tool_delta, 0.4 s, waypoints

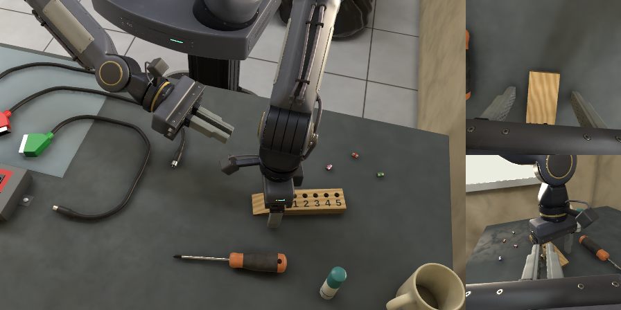R 3 646 490, 88 21 -43, -44 0 -90, 8. L 96 760 414, 0 100 1, -5 -1 100, 84. Camera 779, 2 83 56, 100 -3 0

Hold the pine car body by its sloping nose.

R500500500500500500492 L500500505500500500500
